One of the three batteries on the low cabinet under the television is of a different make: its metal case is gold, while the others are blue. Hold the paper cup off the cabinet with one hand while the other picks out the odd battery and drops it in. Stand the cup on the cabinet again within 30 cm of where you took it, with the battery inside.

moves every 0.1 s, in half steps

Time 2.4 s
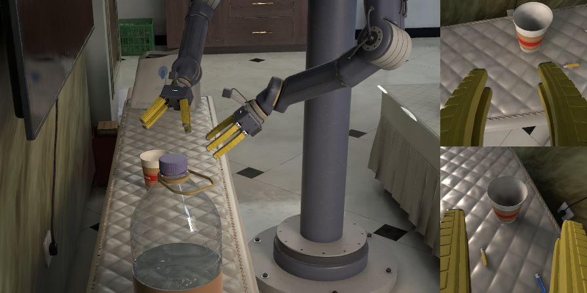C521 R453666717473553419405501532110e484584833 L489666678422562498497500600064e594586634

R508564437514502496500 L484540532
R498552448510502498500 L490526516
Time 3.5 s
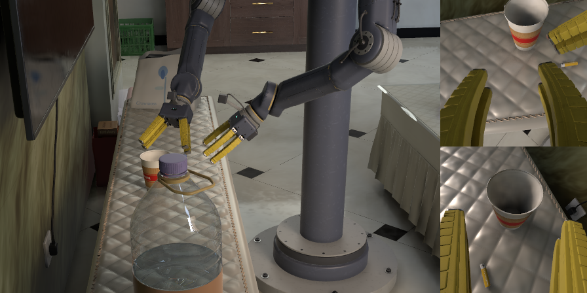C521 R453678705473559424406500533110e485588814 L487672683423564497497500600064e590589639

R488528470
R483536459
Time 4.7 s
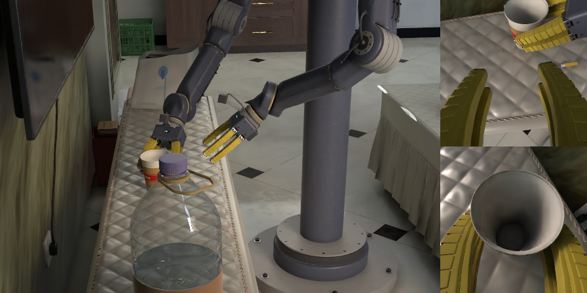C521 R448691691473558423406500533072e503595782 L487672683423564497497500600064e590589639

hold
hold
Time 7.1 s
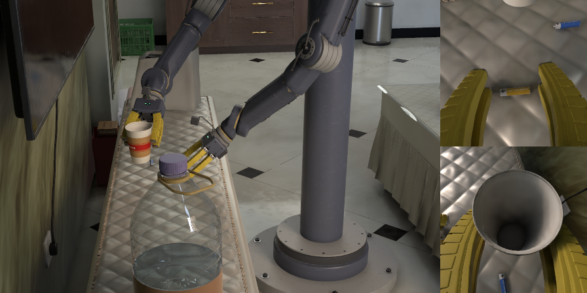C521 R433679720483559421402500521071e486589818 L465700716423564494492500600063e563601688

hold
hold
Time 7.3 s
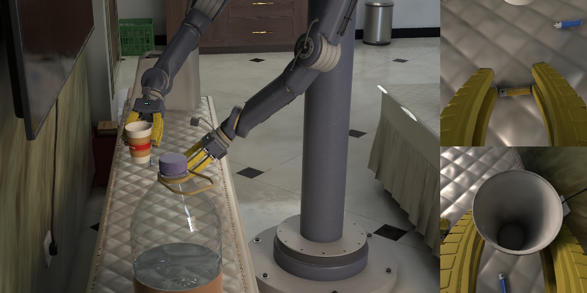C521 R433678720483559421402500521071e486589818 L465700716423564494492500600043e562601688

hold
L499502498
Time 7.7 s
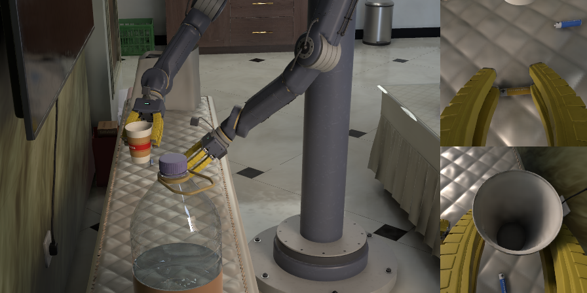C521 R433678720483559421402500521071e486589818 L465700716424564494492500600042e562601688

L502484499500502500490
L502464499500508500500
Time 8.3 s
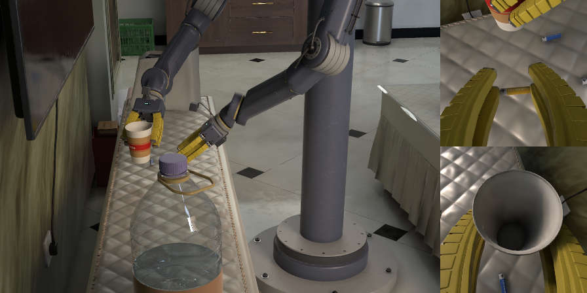C521 R433678720483559421402500521071e486589818 L464686716424564508511500599041e564598668

L468430493500538500500
L461432492500538500500
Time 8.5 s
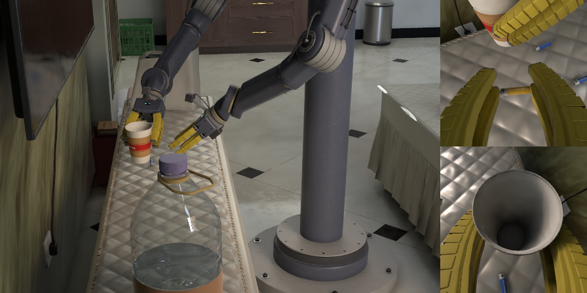C521 R433679720483559421402500521071e486589818 L461679715425564518524501597041e559592658

L459434492502540499500
L456434491502540499500
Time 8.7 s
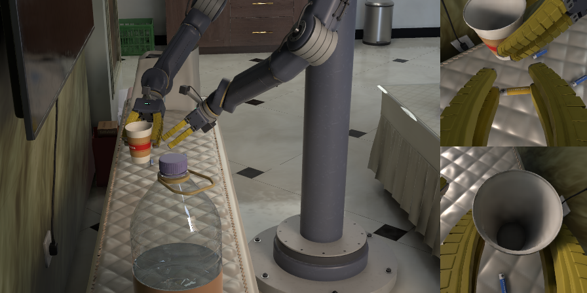C521 R433679720483559421402500521071e486589818 L457672715428564528537501593041e551584650

L454436490501538497500
L449440495499538498500
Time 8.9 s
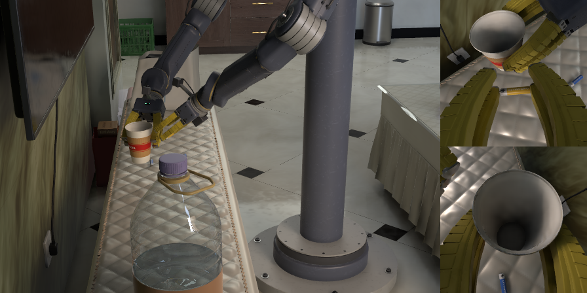C521 R433678720483559421402500521071e486589818 L452665714433564538549500587041e543575645

L444448502499538498500
L438458509500536500500
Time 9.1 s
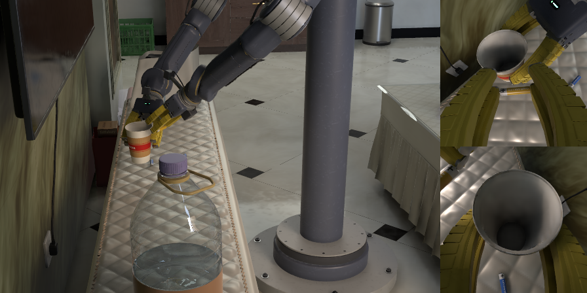C521 R433679720483559421402500521071e486589818 L448661713437564544558501582041e533566643

L434470515500530500500
L438482519499524498500
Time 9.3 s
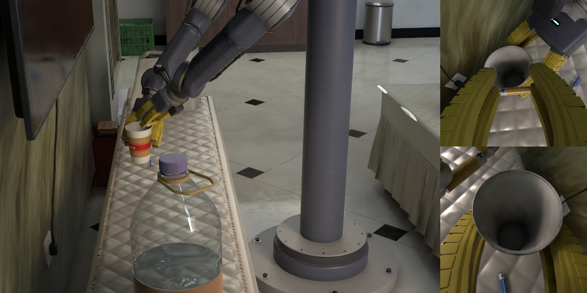C521 R433679720483559421402500521071e486589818 L440656715444564553569500572041e525561647

L447492520499514498500
L461498516
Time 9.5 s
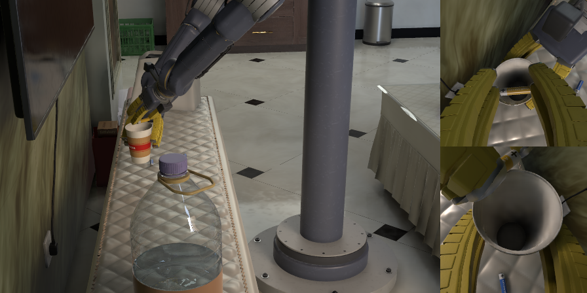C521 R433679720483559421402500521071e486589818 L434655717448564556574500568041e520558652

L481502511
hold
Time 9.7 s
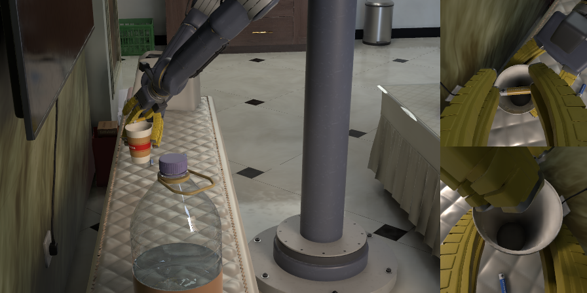C521 R433679720483559421402500521071e486589818 L431655718449565556574500567041e518558655

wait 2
L500500500500500500517
hold
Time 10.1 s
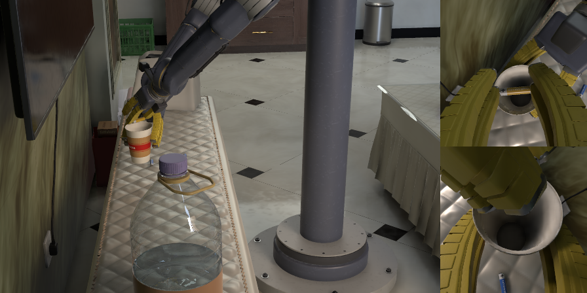C521 R433678720483559421402500521071e486589818 L431655718448565556574500568041e518558655

hold
hold
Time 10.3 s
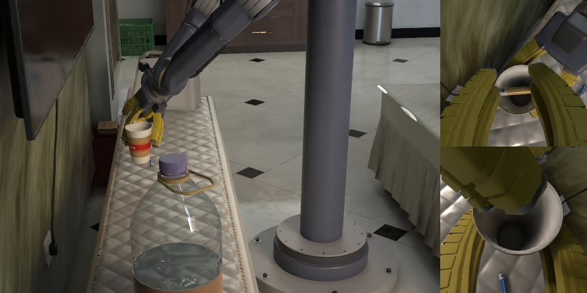C521 R433678720483559421402500521071e486589818 L431655718448565556574500568041e518558655

hold
hold
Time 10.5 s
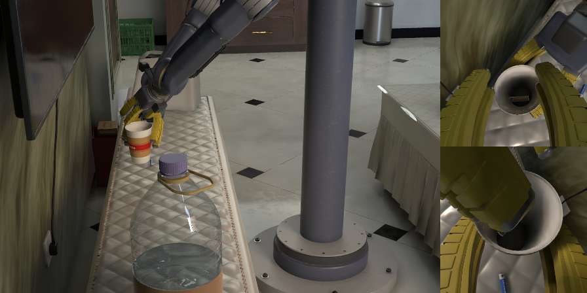C521 R433679720483559421402500521071e486589818 L431655718448565556574500568059e518558655

hold
hold
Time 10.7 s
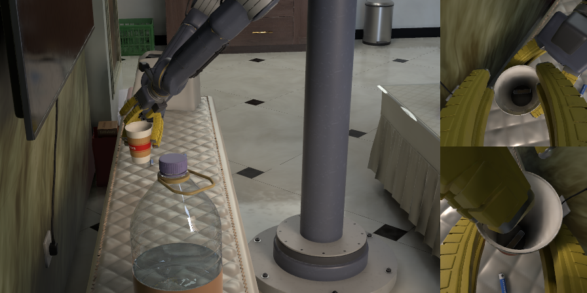C521 R433679720483559421402500521071e486589818 L431655718448565556574500568059e518558655

hold
hold
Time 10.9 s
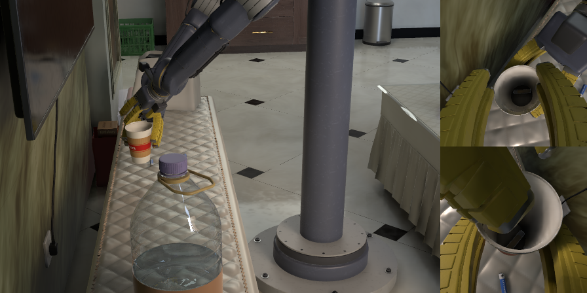C521 R433679720483559421402500521071e486589818 L431655718448565556574500568059e518558655

R500512500 L512498488
R500524500 L523494474
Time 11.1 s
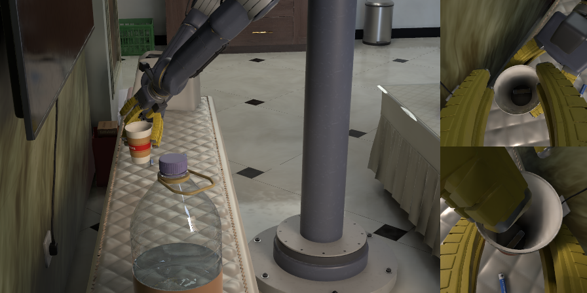C521 R433679720482559421402500521071e486589817 L432655718448565556574500568059e519558654

R502534499 L533490461
R500538500 L537488457
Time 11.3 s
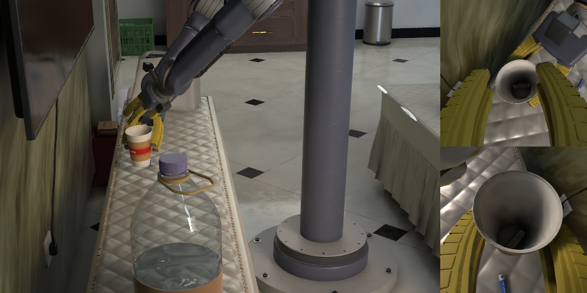C521 R433683720483558421402500521071e488591813 L436654714448565556574500568059e521557649

R500540500 L547482448
R500536500 L552478441
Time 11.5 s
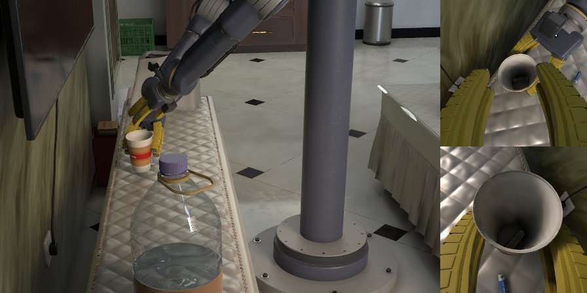C521 R433686720483558421402500521071e490592807 L439653710448565556573500568059e525555642

R500528500 L550478442
R500520500502500499538 L547478448
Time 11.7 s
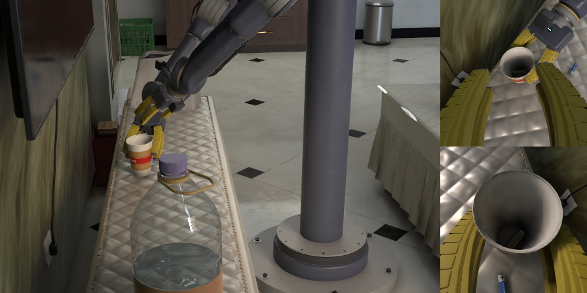C521 R433690720483558421402500521071e491592801 L446650702448565556573500568059e529553634

L538480458
L531484466
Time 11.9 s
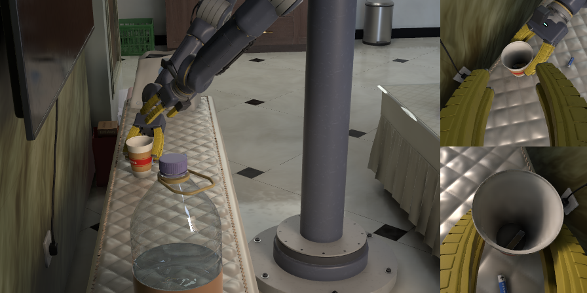C521 R433691720483559421402500521074e491592798 L450648698448565556573500568059e533551629

R500502500 L518492481
hold
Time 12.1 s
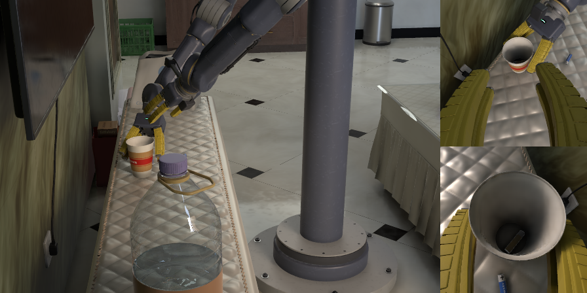C521 R433691720483559421402500521099e491592798 L453647695448565556573500568059e535549626

hold
hold
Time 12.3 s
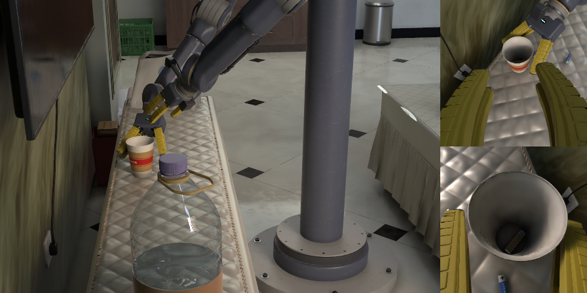C521 R433691720483559421402500521110e491592798 L453647695448564556574500568059e535549626

hold
hold
R503492516
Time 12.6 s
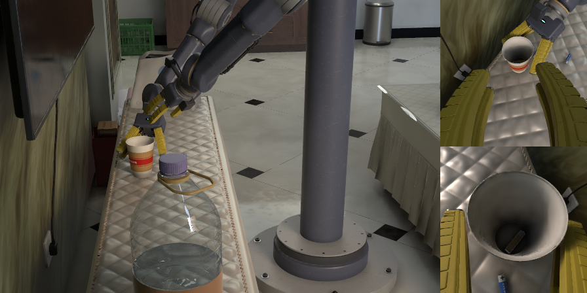C521 R433691720483559421402500521110e491592798 L453647695448565556574500568059e535549626

R508484536
R512476560
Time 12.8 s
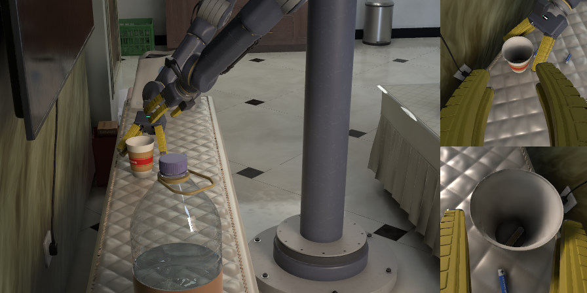C521 R434690723483559421402500521110e491592806 L453647695448565556574500568059e535549626

R517470567
R519466575
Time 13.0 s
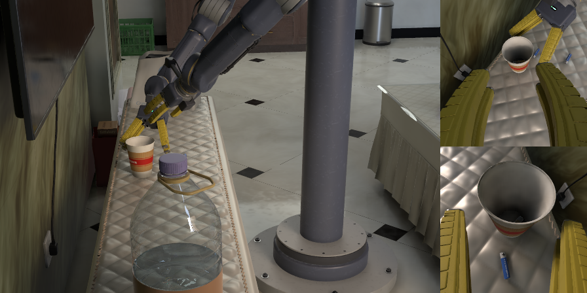C521 R435687730483559421402500521110e491592819 L453647695448565556574500568059e535549626

R519466575
R516470568
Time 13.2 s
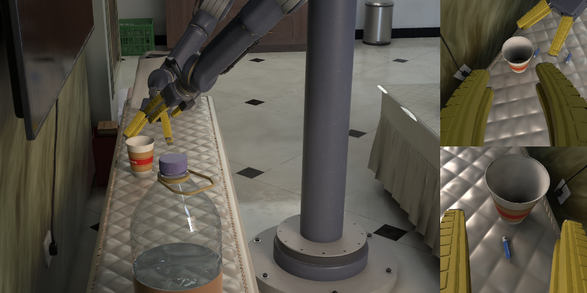C521 R437684736483559422402500522110e492590831 L453647695448564556574500568059e535550626

R513476553
R507486530
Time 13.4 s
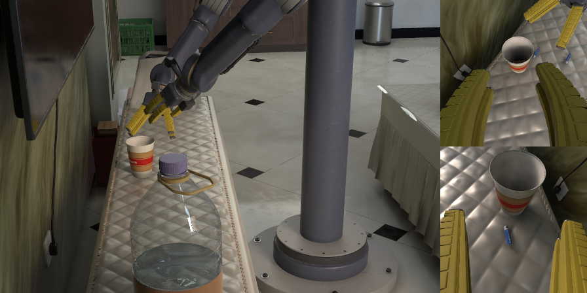C521 R438681743483559421402500521110e492588839 L453647695448564556574500568059e535550626

hold
hold
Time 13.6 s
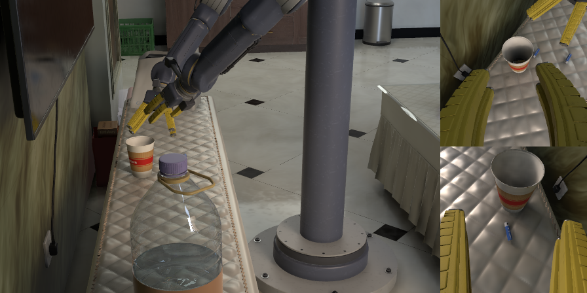C521 R439680746483559421402500521110e493588840 L453647695448565556574500568059e535550626

hold
R500500500
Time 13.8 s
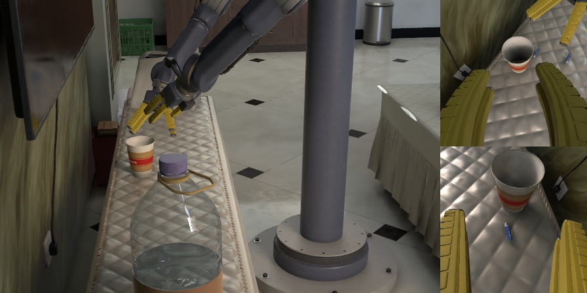C521 R439680746483559421402500521110e493588840 L453647695448565556574500568059e535550626

hold
hold
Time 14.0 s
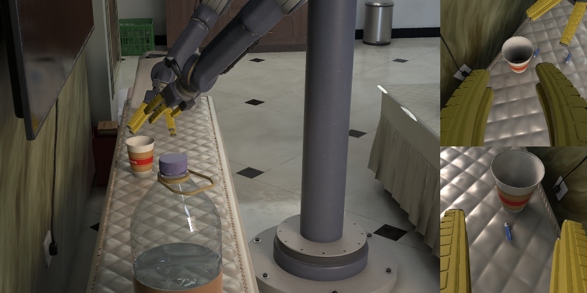C521 R439680746483559421402500521110e493588840 L453647695448565556574500568059e535549626

hold
hold
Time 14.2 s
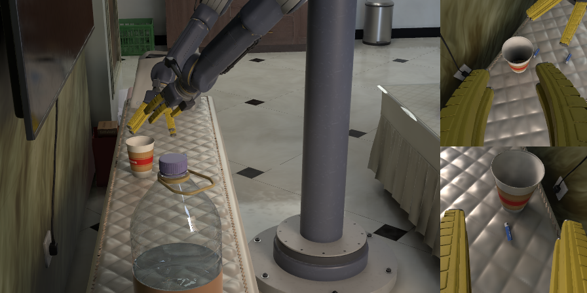C521 R439680746483559421402500521110e493588840 L453647695448565556574500568059e535549626

hold
hold
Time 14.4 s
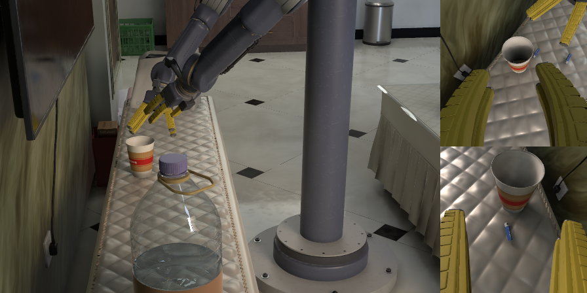C521 R439680746483559421402500521110e493588840 L453647695448565556574500568059e535549626

done
